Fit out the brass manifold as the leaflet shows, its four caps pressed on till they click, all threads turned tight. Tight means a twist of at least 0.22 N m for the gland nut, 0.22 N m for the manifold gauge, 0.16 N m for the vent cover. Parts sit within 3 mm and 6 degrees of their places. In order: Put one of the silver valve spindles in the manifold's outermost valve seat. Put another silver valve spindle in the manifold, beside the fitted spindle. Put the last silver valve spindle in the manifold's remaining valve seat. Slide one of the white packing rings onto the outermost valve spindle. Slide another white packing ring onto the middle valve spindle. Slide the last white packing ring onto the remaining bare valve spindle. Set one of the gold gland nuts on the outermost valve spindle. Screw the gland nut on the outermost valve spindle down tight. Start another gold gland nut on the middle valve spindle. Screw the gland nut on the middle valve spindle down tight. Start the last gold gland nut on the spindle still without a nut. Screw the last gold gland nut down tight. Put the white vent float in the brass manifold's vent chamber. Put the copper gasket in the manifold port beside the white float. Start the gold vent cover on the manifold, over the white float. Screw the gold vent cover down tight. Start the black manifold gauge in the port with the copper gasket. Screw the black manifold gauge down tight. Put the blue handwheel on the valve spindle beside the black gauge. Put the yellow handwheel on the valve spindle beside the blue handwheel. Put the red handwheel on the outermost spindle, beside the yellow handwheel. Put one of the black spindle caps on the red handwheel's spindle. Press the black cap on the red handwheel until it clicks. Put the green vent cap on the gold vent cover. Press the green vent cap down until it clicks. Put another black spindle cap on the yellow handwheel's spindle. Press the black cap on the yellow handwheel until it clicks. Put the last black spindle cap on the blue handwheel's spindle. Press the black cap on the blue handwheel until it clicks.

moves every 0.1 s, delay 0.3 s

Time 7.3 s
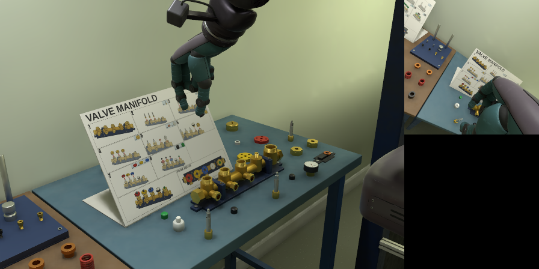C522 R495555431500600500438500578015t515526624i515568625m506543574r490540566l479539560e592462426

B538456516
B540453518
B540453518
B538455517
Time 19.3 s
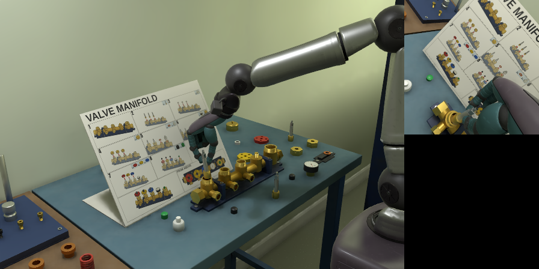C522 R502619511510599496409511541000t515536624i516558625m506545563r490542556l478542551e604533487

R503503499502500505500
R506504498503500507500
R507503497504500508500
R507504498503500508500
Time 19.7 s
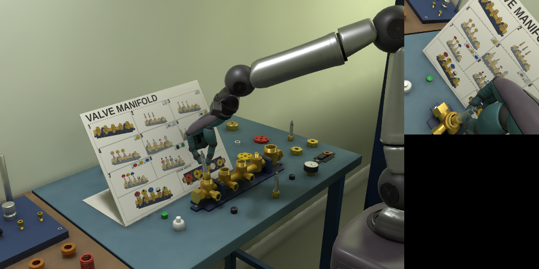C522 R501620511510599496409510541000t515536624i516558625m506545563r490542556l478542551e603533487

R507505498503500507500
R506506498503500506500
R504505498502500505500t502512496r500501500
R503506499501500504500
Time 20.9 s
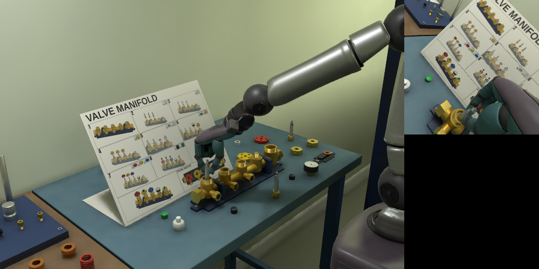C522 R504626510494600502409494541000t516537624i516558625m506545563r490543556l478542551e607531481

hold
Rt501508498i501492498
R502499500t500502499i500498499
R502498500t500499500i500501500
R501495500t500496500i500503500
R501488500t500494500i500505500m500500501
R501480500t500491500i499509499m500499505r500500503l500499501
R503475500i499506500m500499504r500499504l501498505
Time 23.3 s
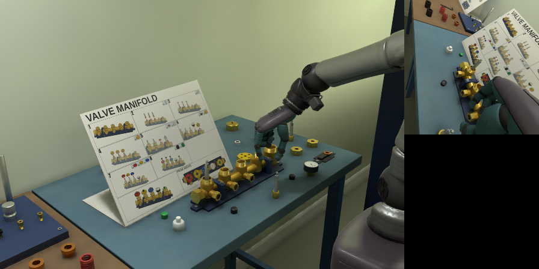C522 R548621515500600499400499494015t515526624i515568626m507543574r490540566l478539559e615531453

hold
hold
R501500500
hold
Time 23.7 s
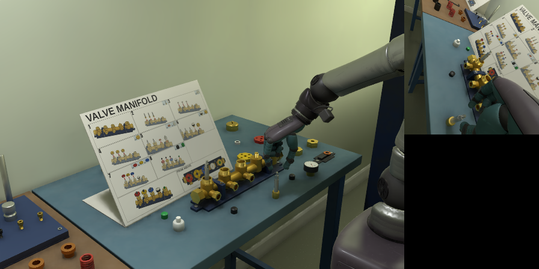C522 R551627515500600500400500493015t515526624i515568626m507543574r490540566l478539559e615531455

hold
R501500500
hold
R500500500
R500500500
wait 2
R500506500
R499512501
R499518501
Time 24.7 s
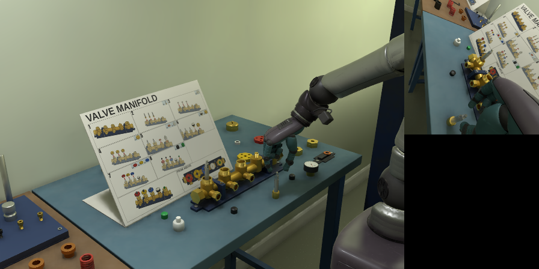C522 R551628515500600500400500493015t515526624i515568626m507543574r490540566l478539559e615531455

R499520501
R500518501
R501514500
R501508500
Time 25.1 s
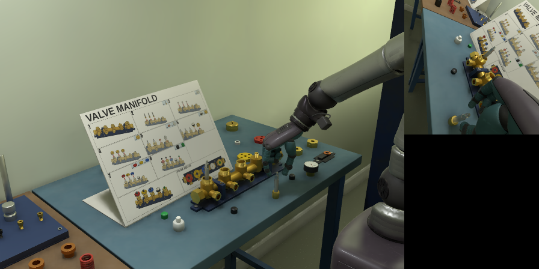C522 R550632516500600500400500493015t515526624i515568626m507543574r490540566l478539559e615530459

hold
hold
hold
Rt499504500i500494500
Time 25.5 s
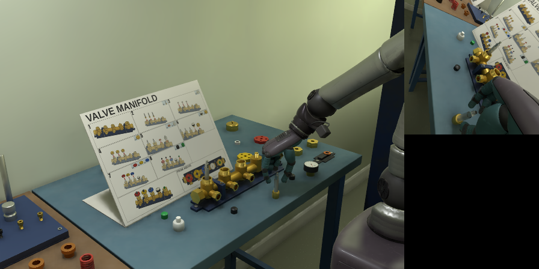C522 R550637516500600500400500493015t515526624i515568626m507543574r490540566l478539559e615530464

hold
Rt500504500i501494500
Rt501504500i501494500
Rt500503500i500494500
Rt500503500i500494500
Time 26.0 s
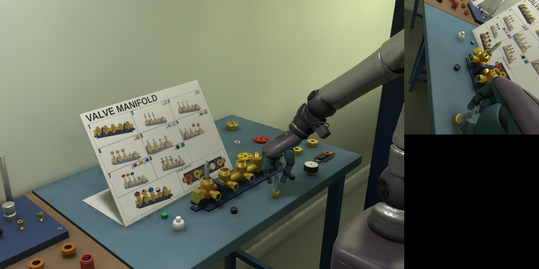C522 R550637516500600500400500493009t515529624i515563626m507543574r490540566l478539559e615530464

Rt500504500i501493499
Rt500499500i500497499
Rt500504499i501494498
Rt501509497i502491497m500500497r500500497l501501498
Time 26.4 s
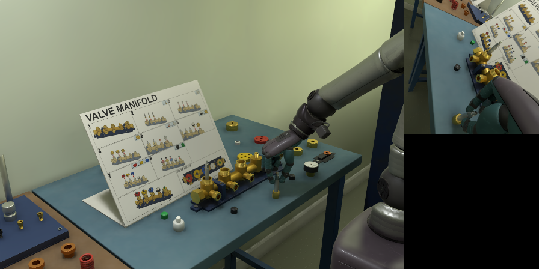C522 R550637516500600500400500493002t515532624i516556626m507543574r490540566l478539559e615530464

R501499500t501513496i502489496
R501493500m500500497r500500497l501501497
R500486501i502488496m500500497r500500497
R497478501m500500497r500500497l500500498
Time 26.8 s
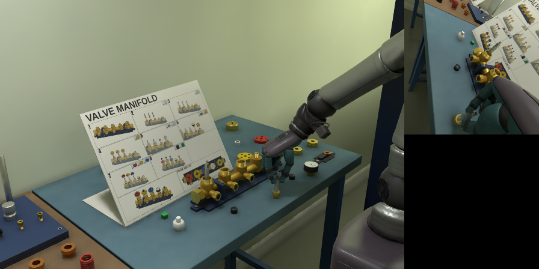C522 R550637516500600500400500493001t515533624i517555626m507543572r490540564l479539558e615530464

R493473501m500500497r500500497l500500498
R484470502500501499500
R474469504500502497500t502511497m500500497r500501497l500501498
R462468506500503496500
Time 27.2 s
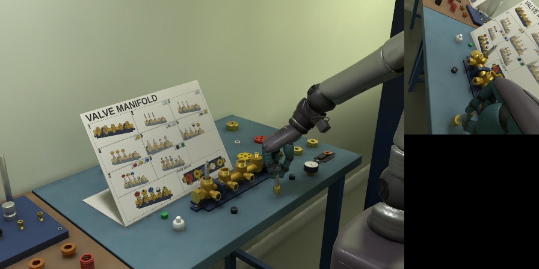C522 R550632516500600500400500493001t515533624i517555626m507543568r490540561l479540555e615530461

R454468507500503496500m500500497l500501498
R449470508500504496500t502512497m500501498r499501498l500501498
R449473508500504496500
R453479507500504497500
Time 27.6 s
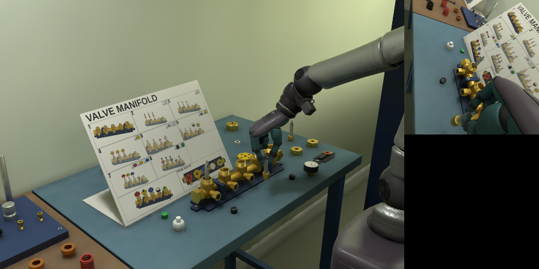C522 R540622517504600500400504496001t515533624i517555626m507543565r491541558l479541553e615530460

R458485506500504497500m500501499r500502499e491503540
R466493505
R474500504501502498500
R485508502
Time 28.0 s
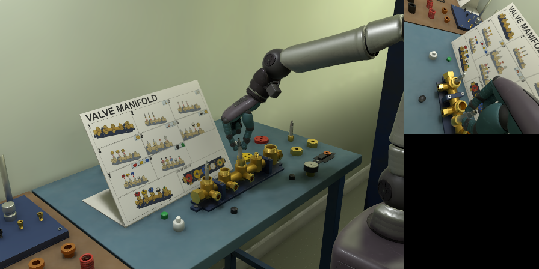C522 R521613520509600499400509500001t515533624i517555626m507544563r490542556l478542551e612530476

R493513501
R499511500
Rt503511496
hold
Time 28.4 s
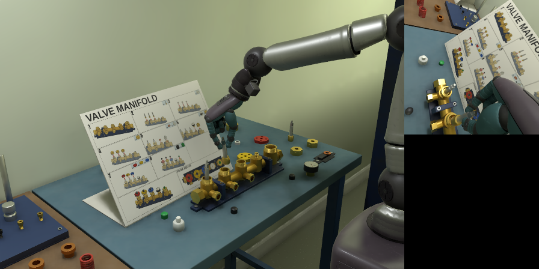C522 R514614521512599500401512502001t515533624i517555626m507545563r490543555l478542551e609532484

hold
hold
hold
hold
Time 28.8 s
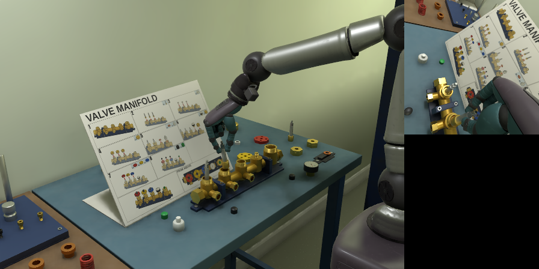C522 R513616521511599500401511502001t516533624i517555626m507545563r490543555l478542551e609532485

hold
hold
R502498499
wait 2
R501499500
hold
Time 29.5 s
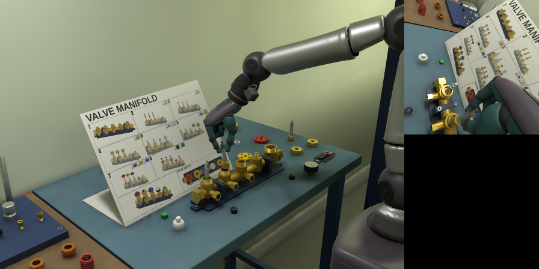C522 R514616521511599500401511502001t516533624i517555626m507545563r490543555l478542551e609532485

R500500501
R499502502500501500500
R499503502
R500504502
R501504501
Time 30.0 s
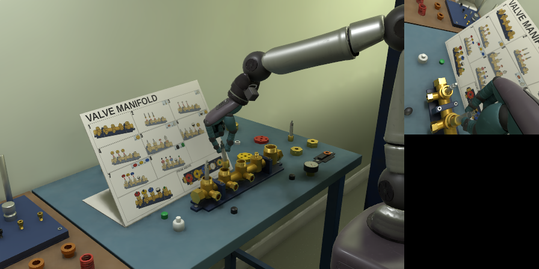C522 R513616521511599500401511502001t516533624i517555626m507545563r490543555l478542551e609532485

R501504500
hold
R499501500
R499500500500500501500
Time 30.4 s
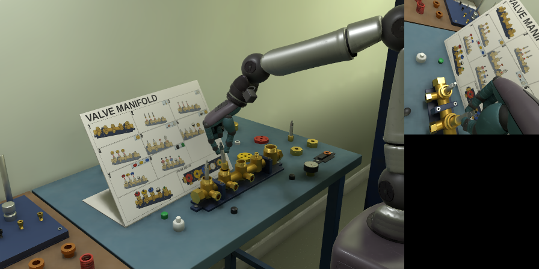C522 R513618522511599500401511503001t516533624i517555626m507545563r490543555l478542551e608532486

R502501499500500504500
R506502499500500507500
R508503499500500509500
R507504500500500509500
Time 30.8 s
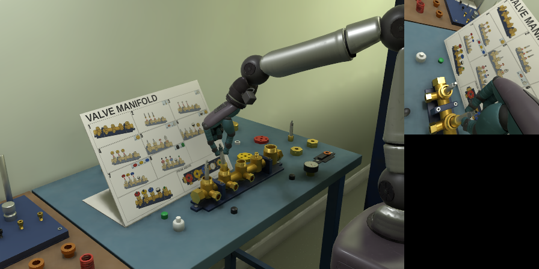C522 R512618522511599500401511503001t516533624i517555626m507545563r490543555l478542551e608533487

R506505500500500508500
R506505500500500507500
R506506500500500506500
R505506500500500505500
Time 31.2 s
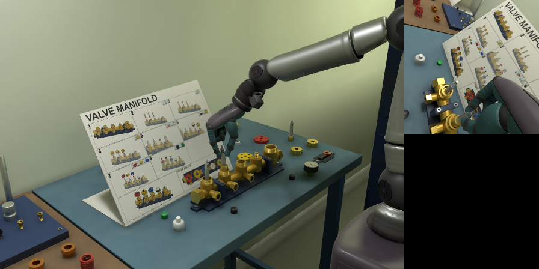C522 R514620522501600500400501503001t516533624i517555626m507545563r490543555l478542551e611532484

R503506500
R502506499
R501505500
R501505500
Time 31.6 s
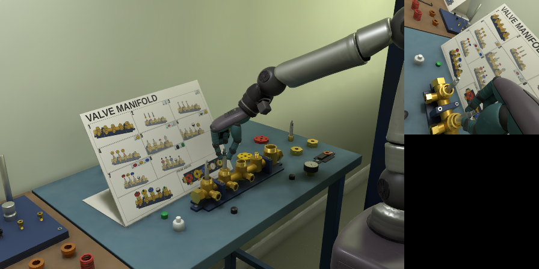C522 R515622522494600500400494503001t516533624i517555626m507545563r490543555l478542551e613532484

hold
R502502499
hold
hold
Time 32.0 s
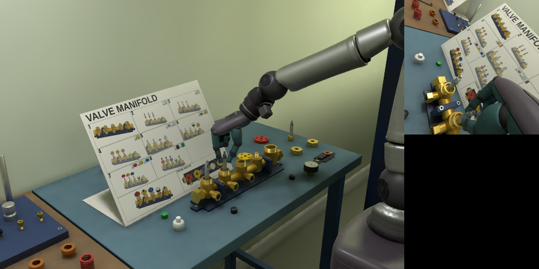C522 R515624522494600500400494503001t516533624i517555626m507545563r490543555l478542551e612532485

R501501500
Rt502510498i501489496
Rt501504499i500495498
R501500500t500499500i500501500
R501498500t500498500i500503500
R501496500t500496500i500504500
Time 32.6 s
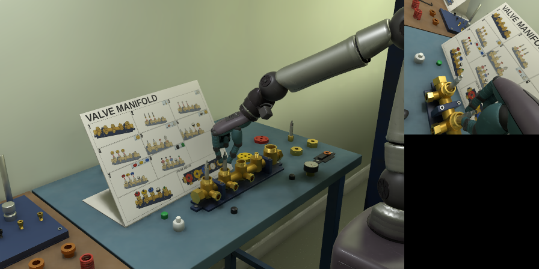C522 R515624522494600500400494503002t516533624i517555626m507545563r490543555l478542551e612532485

R501490500t499490500i499513499m500500502r500499502l500499501
R502482500t499492500i499511499m500499507r500498506l501498505
R502475501t499498500m500499505r500499504l500499504
R504473503i499501500m500500506r500499506l501498504
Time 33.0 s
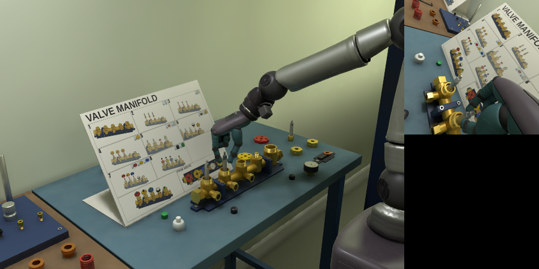C522 R515623522494600500400494503010t516528624i517561626m507545563r490543556l478542551e612532484

R508476509m500500505r500499505l501498503
R514481518m500500502l501499503
R522487529500501500500m499500502r500500502
R529492538500501499500m499500502
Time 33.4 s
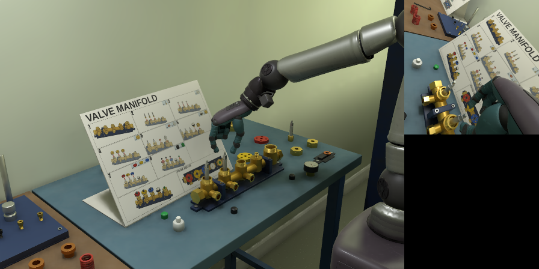C522 R516615523494600500400494503016t515525624i515568625m507544571r490541563l479539557e613531479

R535497546500501499500r500500501l500500501
R538500551500501499500
R540503553500501499500m500500501
R540504554500501499500e510506529
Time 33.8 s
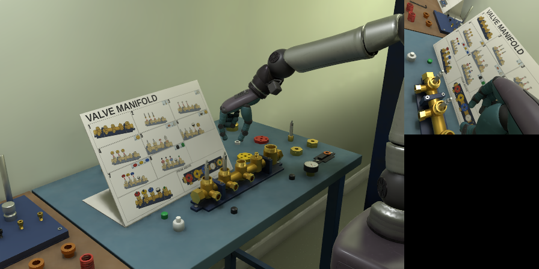C522 R525612535494600500400494504015t515526624i515568625m506544573r490541565l479539559e615531480

R540505554500502499500e512508531
R540504554500502499500
R540504553
R541504553500501498500
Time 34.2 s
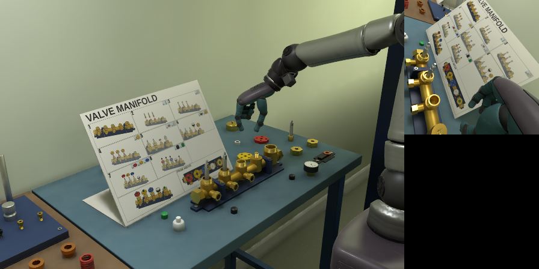C522 R536613551495600500400495505015t515526624i515568625m506544574r490541566l479539559e616532486

R541505554
R540504554500501498500
R540504554500502499500
R540504553
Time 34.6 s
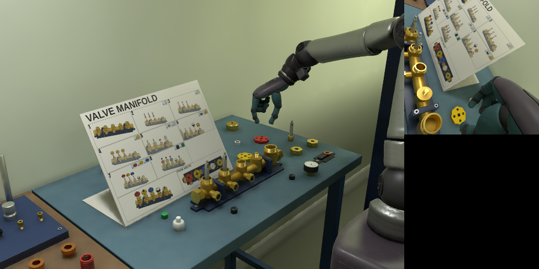C522 R552614573497600500400497507015t515526624i515568625m506544574r490541566l479539559e622537501

R540505553501502499500
R539506552
R537508549500501498500
R534510545
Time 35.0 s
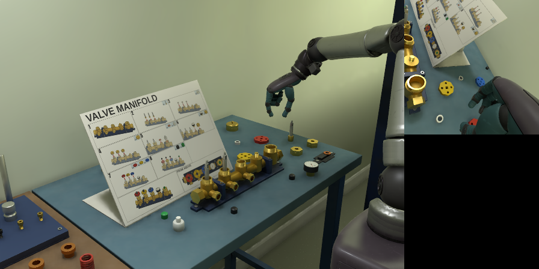C522 R566616592498600500400498509015t515526624i515568625m506544574r490541566l479539559e625544513

R528514536500501499500
R520518527
R513520516
R506521507
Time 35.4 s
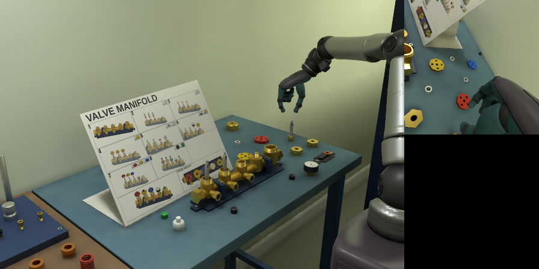C522 R578620608499600499400499510015t515526624i515568625m506544574r490541566l479539559e628554525

R502516502
hold
hold
hold
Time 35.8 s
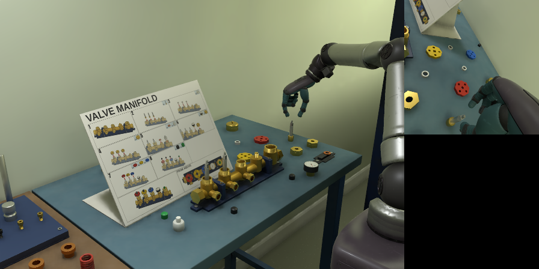C522 R581626613499600499400499510015t515526624i515568625m506544574r490541566l479539559e629558529

R500499498
hold
R500501499
R498506500
R497513501
R497518501
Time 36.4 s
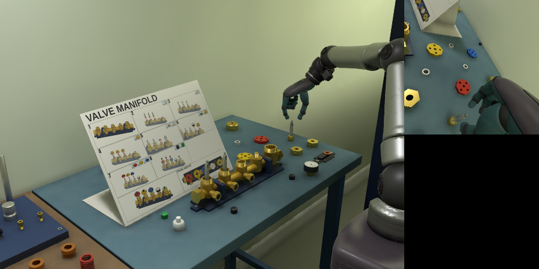C522 R582628613499600500401499510015t515526624i515568625m506544574r490541566l479539559e629558530

R498520500
R499517499
R500513499
hold
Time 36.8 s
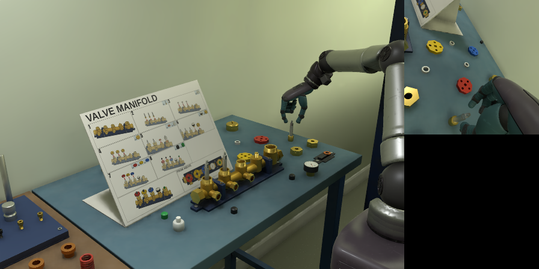C522 R581634614499600500400499510015t515526624i515568625m506544574r490541566l479539559e629560532

hold
hold
hold
hold
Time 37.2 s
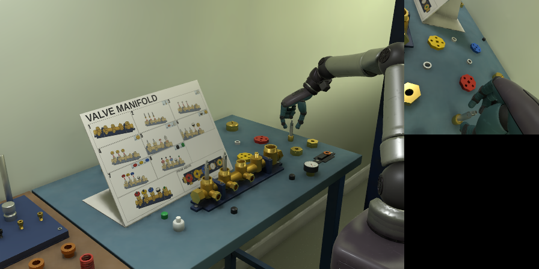C522 R581637614499600500401499510015t515526624i515568625m506544574r490541566l479539559e629561532

hold
R499499498
hold
R499499498
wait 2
Rt500504500i500496500
hold
Rt500504500i500496500
Rt500504500i500496500
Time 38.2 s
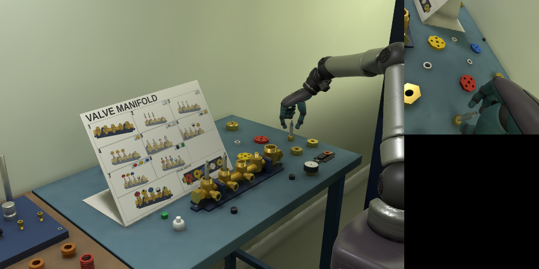C522 R580637613499600500401499510015t515526624i515568625m506544574r490541566l479539559e629561532

Ri500496500
Rt500503500i500495500
Rt499504500i500495500
Rt500504500i501495500
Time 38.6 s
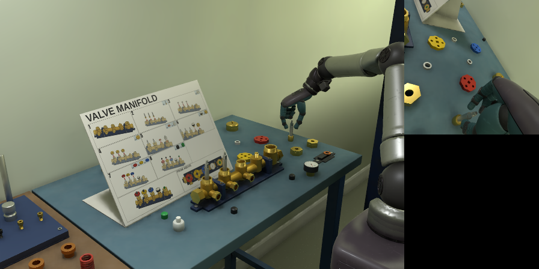C522 R580637613499600500401499510007t515531624i516563625m506544574r490541566l479539559e629561532

Rt500504500i501495500
Rt500502499i500497499
Rt501507498i501493497m500500498r500500498l500501499
Rt501511496i501490496m500500497r500500497l501500497
